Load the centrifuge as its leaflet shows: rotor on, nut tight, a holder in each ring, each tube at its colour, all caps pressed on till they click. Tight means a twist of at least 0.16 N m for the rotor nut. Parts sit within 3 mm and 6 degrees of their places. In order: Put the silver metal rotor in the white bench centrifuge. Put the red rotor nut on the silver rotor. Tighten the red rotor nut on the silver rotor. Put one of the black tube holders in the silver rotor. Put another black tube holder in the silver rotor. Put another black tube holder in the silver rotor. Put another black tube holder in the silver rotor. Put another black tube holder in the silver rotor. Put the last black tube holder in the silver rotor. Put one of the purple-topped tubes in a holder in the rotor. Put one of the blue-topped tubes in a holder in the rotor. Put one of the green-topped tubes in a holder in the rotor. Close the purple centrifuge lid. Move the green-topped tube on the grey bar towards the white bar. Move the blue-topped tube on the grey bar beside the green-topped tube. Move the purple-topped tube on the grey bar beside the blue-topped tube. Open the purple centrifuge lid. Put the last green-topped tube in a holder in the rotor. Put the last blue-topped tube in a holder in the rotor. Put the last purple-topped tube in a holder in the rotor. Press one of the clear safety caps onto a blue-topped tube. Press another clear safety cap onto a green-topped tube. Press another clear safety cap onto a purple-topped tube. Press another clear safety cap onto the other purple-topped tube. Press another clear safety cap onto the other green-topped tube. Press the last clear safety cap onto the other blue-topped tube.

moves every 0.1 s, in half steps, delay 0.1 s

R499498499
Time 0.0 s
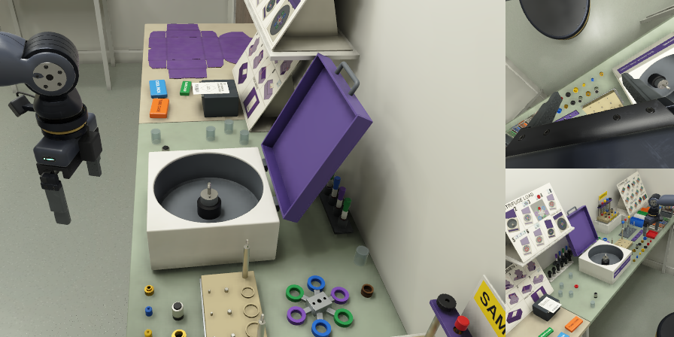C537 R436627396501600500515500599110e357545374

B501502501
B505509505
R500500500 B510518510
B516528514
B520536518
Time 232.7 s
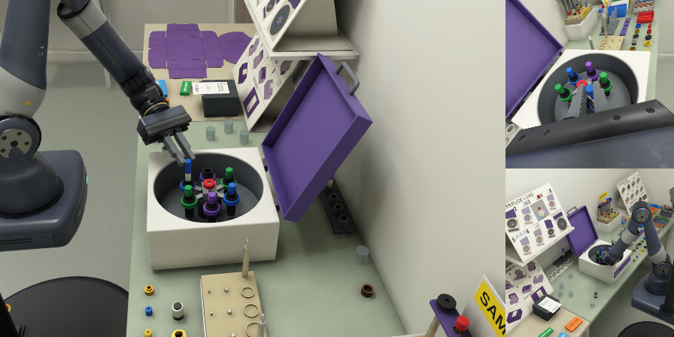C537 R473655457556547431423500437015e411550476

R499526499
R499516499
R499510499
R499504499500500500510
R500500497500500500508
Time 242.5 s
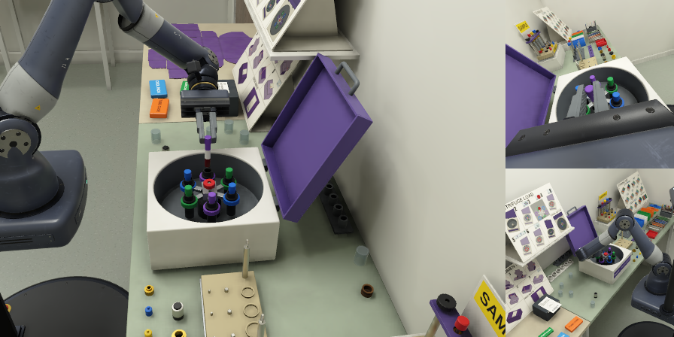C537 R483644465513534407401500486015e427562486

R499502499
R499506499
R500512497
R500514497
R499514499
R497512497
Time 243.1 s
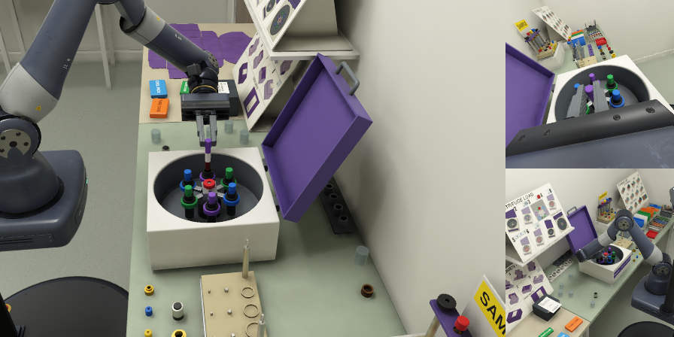C537 R483646465513533407401500486015e429564486

hold
hold
hold
R499514499
R500530497
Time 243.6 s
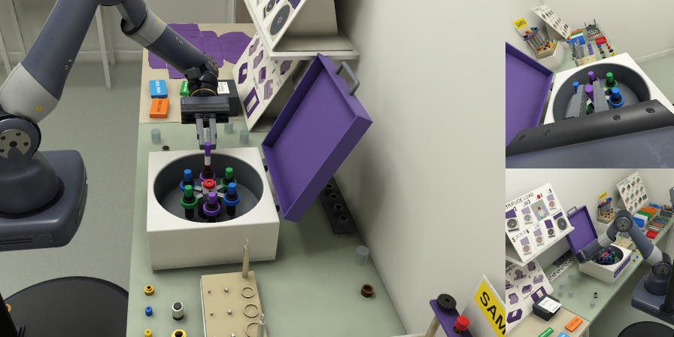C537 R483648464513534407401500486015e429564487

R501536499
R500534497
R499534499
R499534499
R500526497
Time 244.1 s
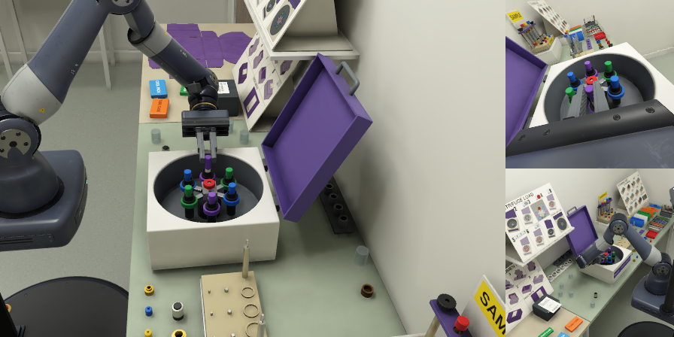C537 R483658464513533407401499486015e434569490

R500516497
R499508499
R499504499500500500510
R499500499500500500508
hold
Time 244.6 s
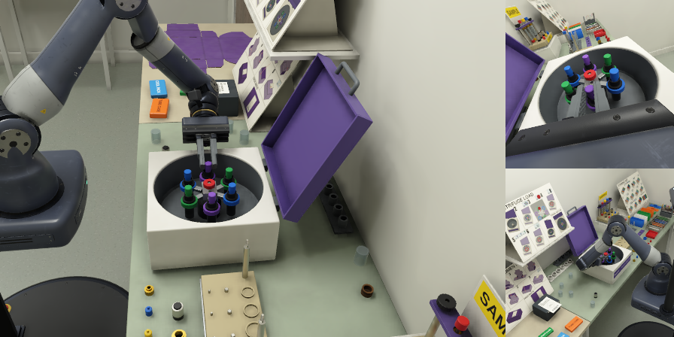C537 R483662464513533407401499486021e436572492

hold
hold
hold
hold
R496496510503500500500
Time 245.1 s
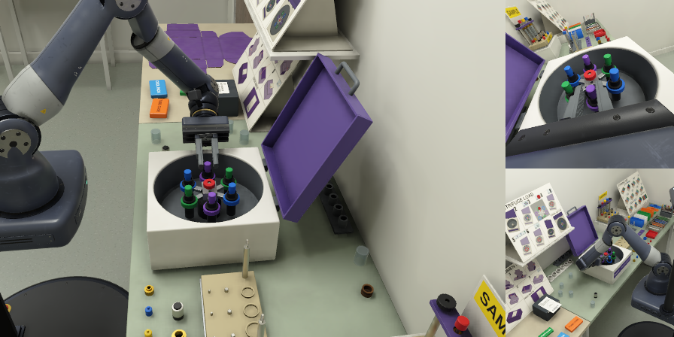C537 R483662464513533407401499486023e436572492

R493490529507502498519
R481488556517504499500
R470490581527506503500
R455500594538508505500
R445514596547510505500
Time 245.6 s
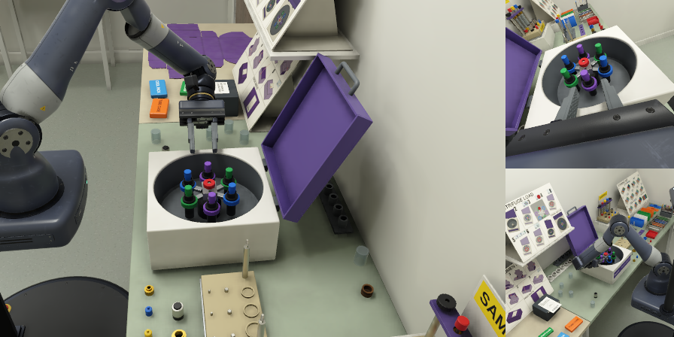C537 R478660479510548413401500489042e430569494

R441522592551512503500
R439526585552514502500
R439526582554514503500
R439526582555512502500
R440528581555512499500
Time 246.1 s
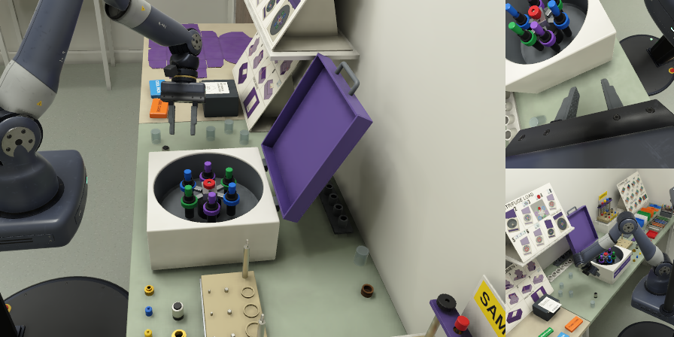C537 R462666505500583444400501501042e419561492

R439528585554512498500
R435528589554512498500
R433530591551512498500
R443532578540510498500
R453532566530508497500
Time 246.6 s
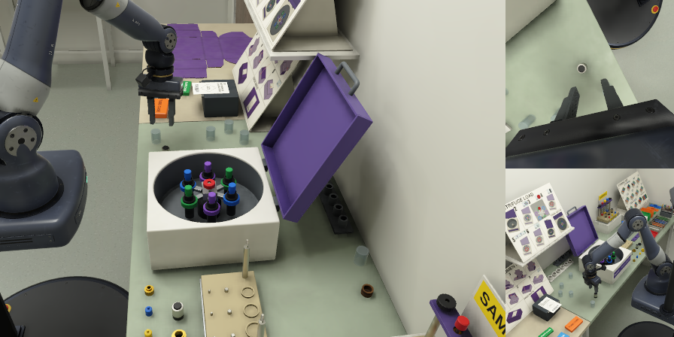C537 R445674529499599488401501511042e410555489

R472528540518504498500
R487524515510502498500
R496514502
hold
hold
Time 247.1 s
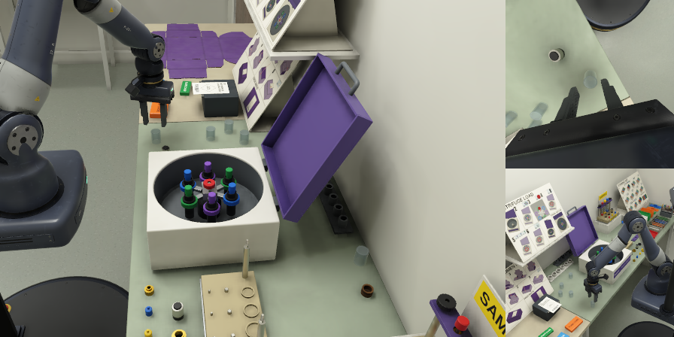C537 R440680537501600500401501514042e408556492

hold
R500504497501500501500
R500512497500500503500
R500526500
R500534500
R499536499
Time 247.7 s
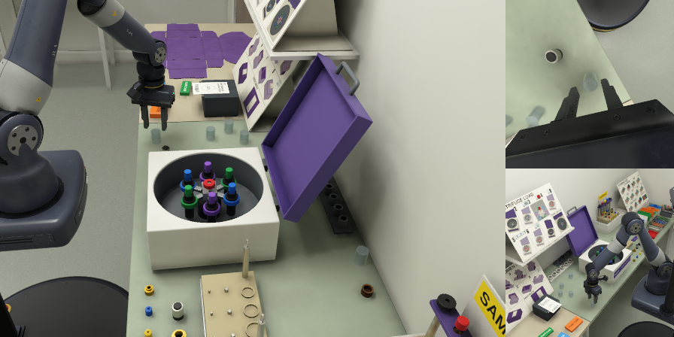C537 R440684537500600500401500514042e410558494

R499532499
R499524499
R500514497
R500504497
hold
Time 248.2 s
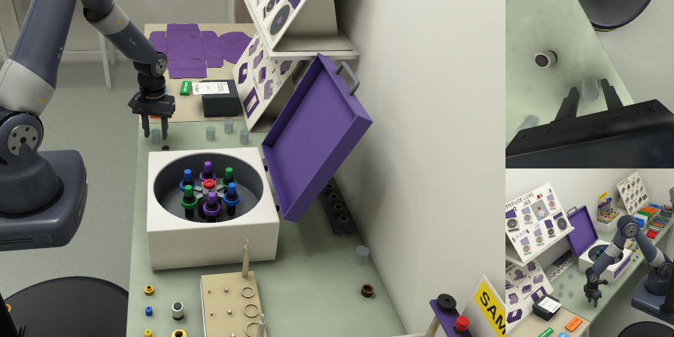C537 R440691537500600500401500514042e413562498

hold
R500498500501500501476
hold
R500500497
hold
hold
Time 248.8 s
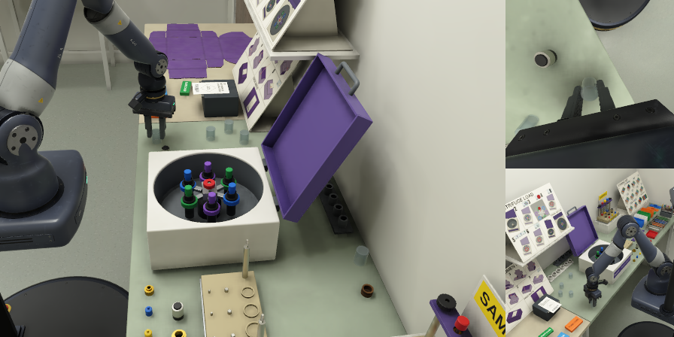C537 R440691537499600500401499514027e413562498

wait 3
R500482497
R503462494
R513436480501504499500
R525416461500506500500
R538416437500508500500
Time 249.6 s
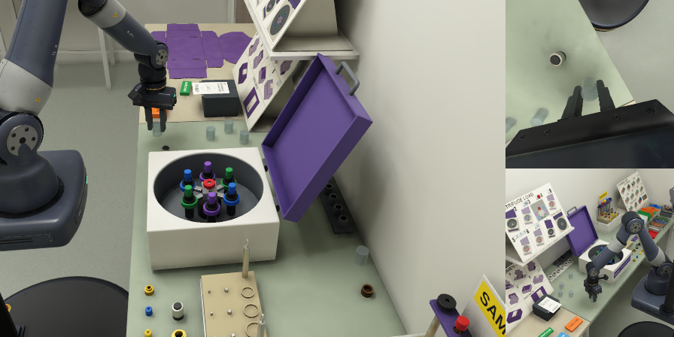C537 R442681534500600501401499516027e411557493

R550428418499510499500
R557444408499510499500
R562454402500510500500
R565462399499512501500
R565468399497512500500
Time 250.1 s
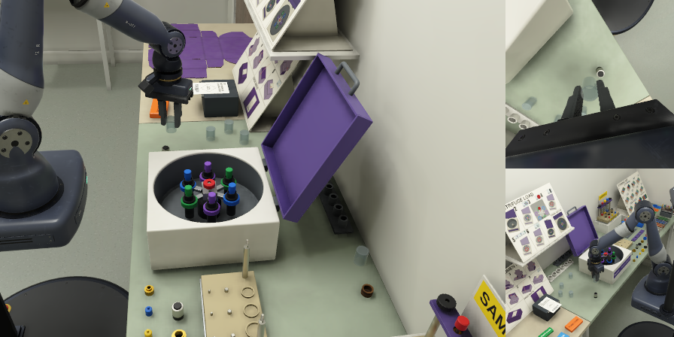C537 R457664510499600501403499525027e407548473

R566470398499512499500
R566472398499512499500
R566472398499512499500
R565472399500512500500
R567470396500512500500
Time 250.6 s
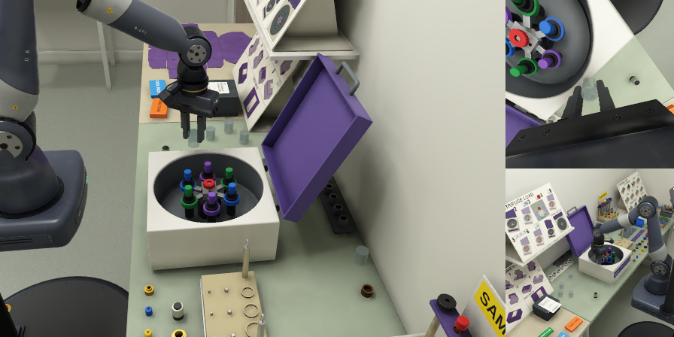C537 R475656483500600501407499536027e409547462

R567472396499512499500
R565474399499510499500
R565480399499508499500
R558494412500508500500
R545512430499506501500
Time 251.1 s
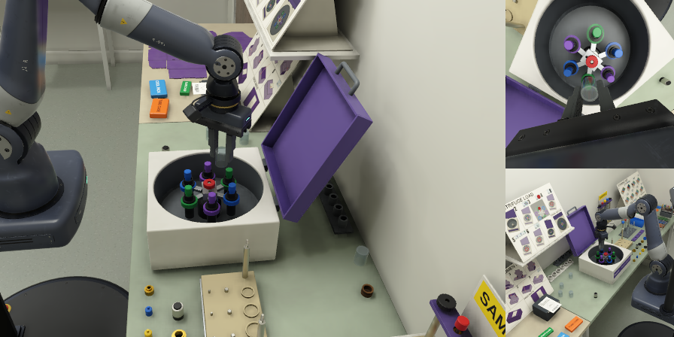C537 R493649455500600501411499545027e417549454

R528522458
R511524483499502499500
R503516497
hold
hold
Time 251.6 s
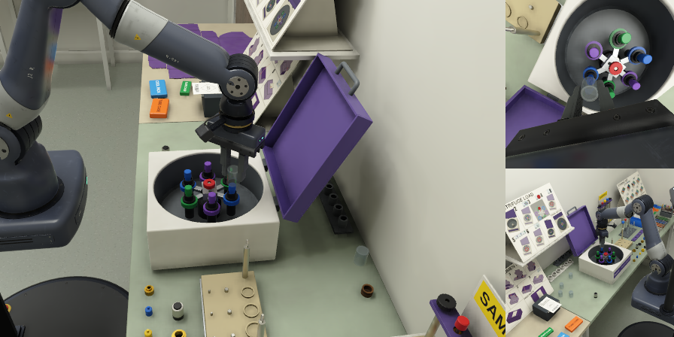C537 R498654447499600500412499547027e425553450

R497498500
hold
hold
hold
R497498500
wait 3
R499502501
R499504501
R497508500
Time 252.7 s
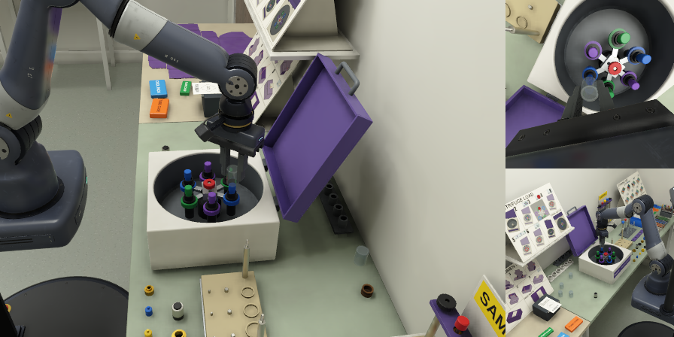C537 R498654447499600500412499547027e424553450

R497508500
R497508500
R499510499
R499510499
R500510500
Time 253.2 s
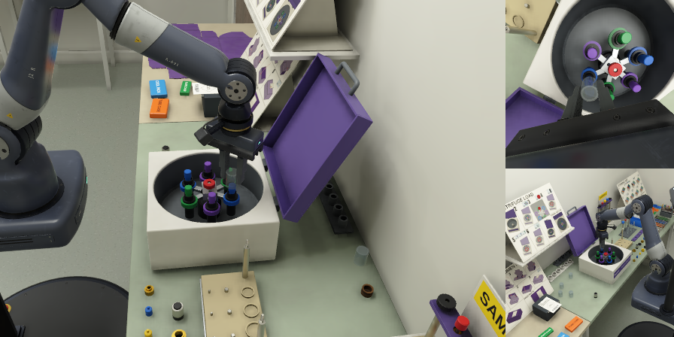C537 R497657448499600500412499547027e425554450

R500508500
R499508499
R499510499
R497510500
R497510500
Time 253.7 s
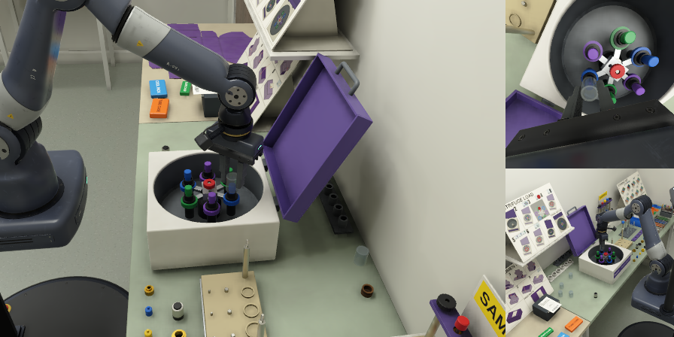C537 R498659447499600500412499547027e427554450

R499510499
R499510499
R499508499
R497508500
R497508500
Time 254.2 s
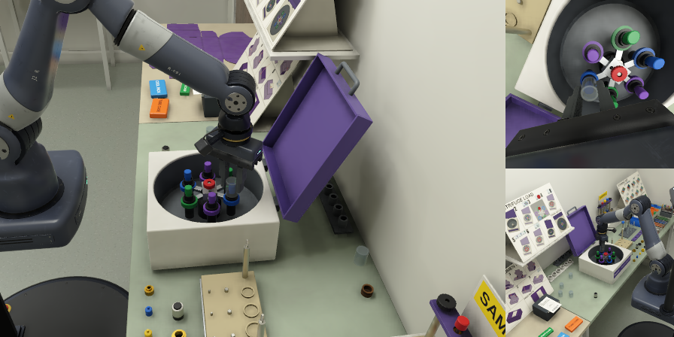C537 R497662448499600500412499547027e428555450

R499508499
R499510499
R499512499
R499516499
R499520499
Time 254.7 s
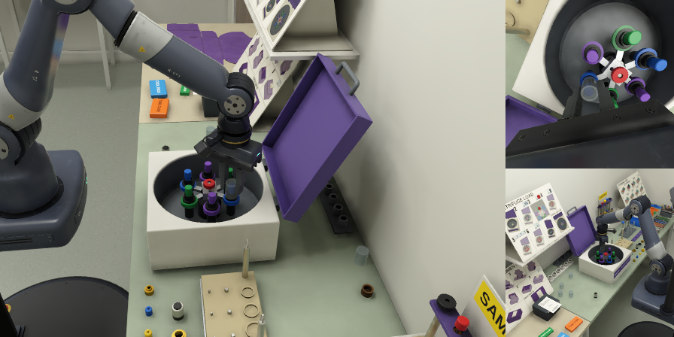C537 R497664448500600500412500547027e429555450

R499524499
R499500499
hold
hold
hold
hold
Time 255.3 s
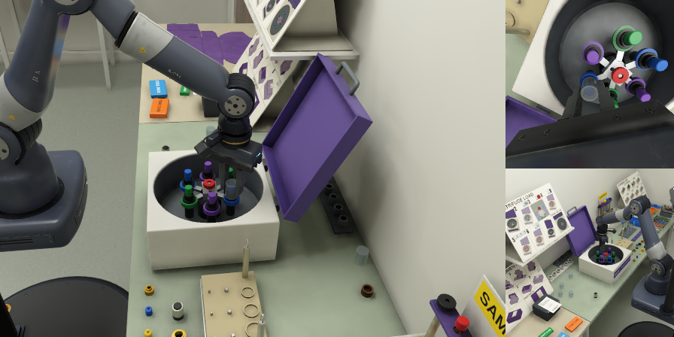C537 R497664447499600500412499547027e429556450

hold
hold
R499500499500500500510
R499500499500500500508
hold
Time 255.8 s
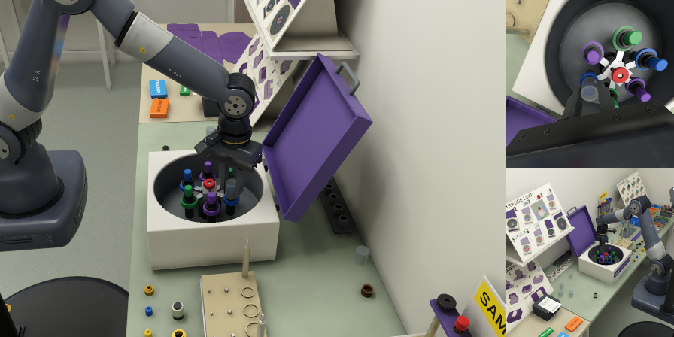C537 R497664447499600500412499547029e429556450

hold
hold
hold
R499484501
R499464501499500499507
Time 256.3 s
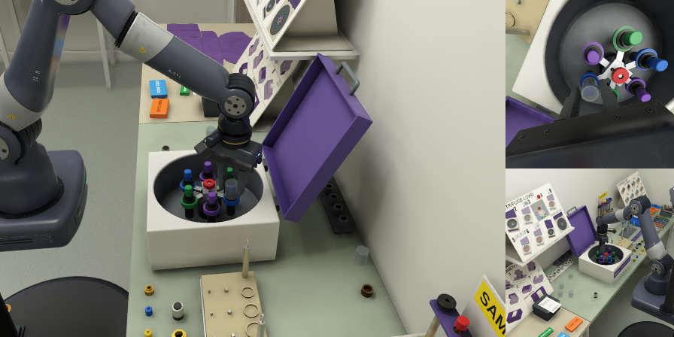C537 R497664447499600500412499547035e429556450

R497436500
R497414503501502499500
R495416517501504499500
R492436539500504500500
R486472566
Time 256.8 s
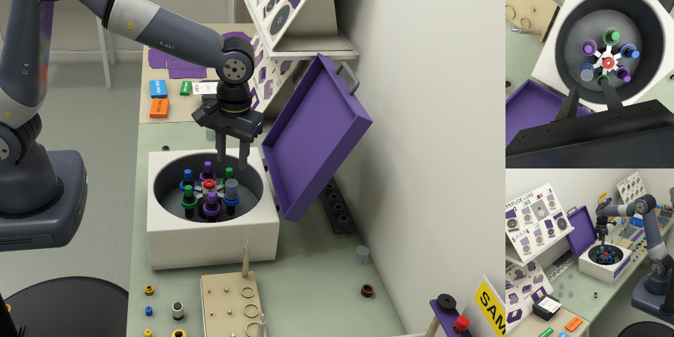C537 R497645450501600500413501549042e420551451

R483506587500504500500
R479528600500506500500
R479538603501506501500
R479542606501506501500
R478542604500506500500
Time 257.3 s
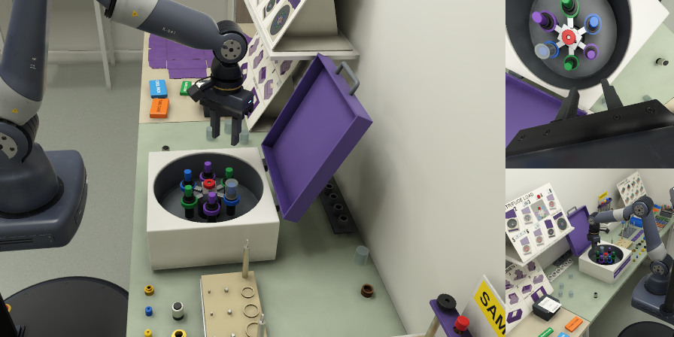C537 R492649476500600500415500553042e418550459

R478540604500504500500
R479540603501504499500
R479542606503506500500
R479542606501506501500
R479540603500506500500
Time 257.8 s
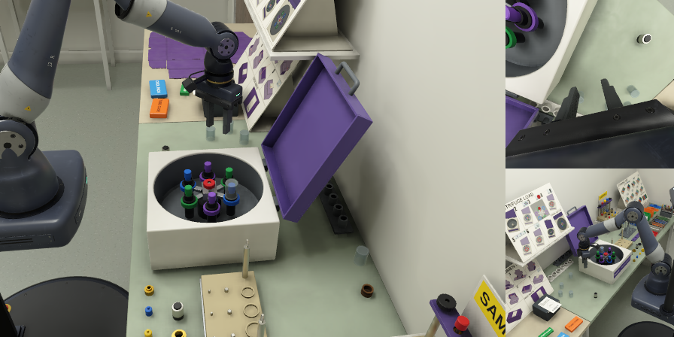C537 R486661506500600500418500557042e423555473

R479540603501506499500
R479542606
R481540601503504500500
R481538589
R485538570500502500500
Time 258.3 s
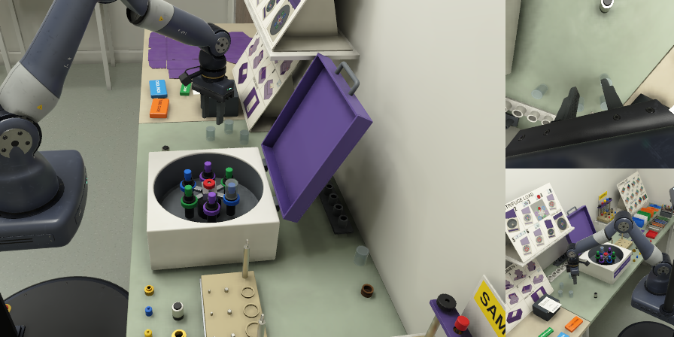C537 R481673535500600500421500561042e427564489

R492532541
R496524516
R497512503
hold
hold
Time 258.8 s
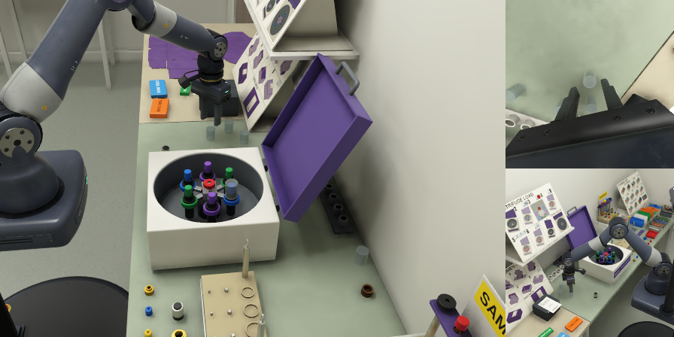C537 R480680543500600500421500561042e429571497

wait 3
R500498497
hold
R500498497
hold
hold
R500504497
R499512499
R499524499503502500500
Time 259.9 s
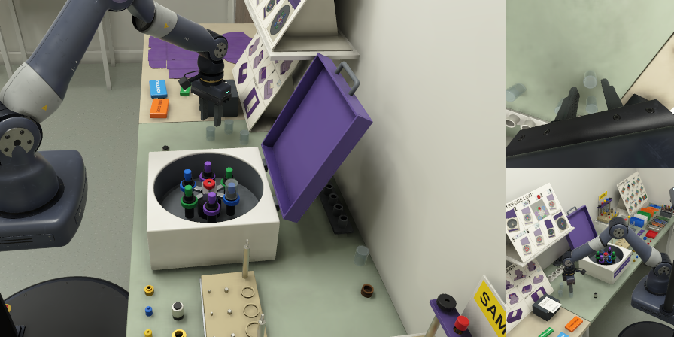C537 R480681543500600500421500561042e429571497

R500534500
R500536497
R499534499
R499524499
R499514499
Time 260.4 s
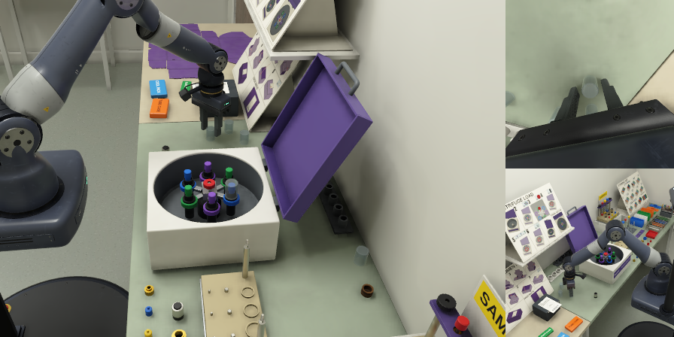C537 R480690543500600501422499562042e432575499

hold
hold
R500498497
hold
R499498499500500500476
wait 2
